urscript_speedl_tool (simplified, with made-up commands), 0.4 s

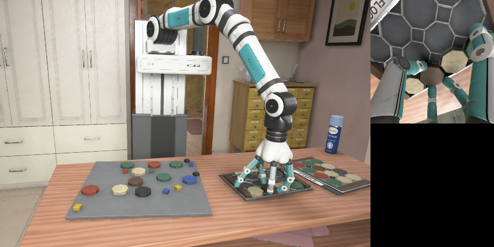R 273 388 756, 0 100 0, 34 0 -94, 42, tips 0 -29 146, 96 -31 141, 17 23 147, -18 24 146, -97 -31 142. Base. Camera 412, 1 26 97, 100 -4 0

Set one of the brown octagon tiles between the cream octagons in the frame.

speedl(in_tool([0.001, 0.000, 0.004, 0.00, 0.00, 0.00]), a=5)
rq_move(184)
set_thumb([0.000, -0.013, 0.004])
set_index([0.000, 0.000, 0.000])
set_middle([0.009, 0.011, 0.003])
set_ring([-0.007, 0.010, 0.002])
set_little([-0.002, 0.000, 0.000])
set_base([0.000, 0.000, 0.000])
